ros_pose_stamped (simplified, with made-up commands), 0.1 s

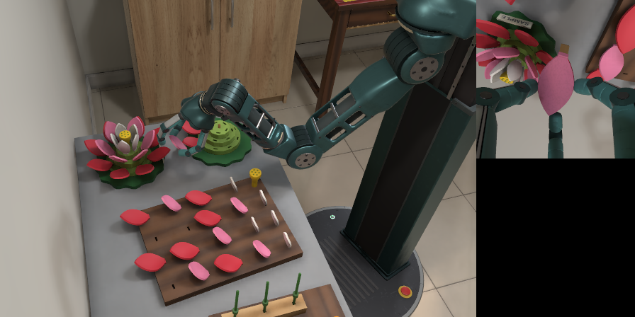R 536 -288 173, 54 -25 -80, 54 83 10, 49, tips 0 -33 153, 29 17 152, -28 16 152. Base. Camera 913 504 1057, -40 -55 -74, -83 56 3
pose: {position: {x: 0.5361, y: -0.2880, z: 0.1734}, orientation: {x: 0.285, y: 0.905, z: -0.042, w: 0.313}}
gripper: {position: 0.0494}
thumb: {thumb_x: 0.0000, thumb_y: -0.0333, thumb_z: 0.1526}
index: {index_x: 0.0294, index_y: 0.0170, index_z: 0.1525}
middle: {middle_x: -0.0275, middle_y: 0.0159, middle_z: 0.1518}
base: {forward: 0.0000, left: 0.0000, turn_left: 0.000}

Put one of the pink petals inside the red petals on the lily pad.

pose: {position: {x: 0.4910, y: -0.3251, z: 0.1673}, orientation: {x: 0.301, y: 0.900, z: -0.047, w: 0.312}}
gripper: {position: 0.0464}
thumb: {thumb_x: 0.0000, thumb_y: -0.0306, thumb_z: 0.1515}
index: {index_x: 0.0274, index_y: 0.0160, index_z: 0.1525}
middle: {middle_x: -0.0275, middle_y: 0.0163, middle_z: 0.1518}
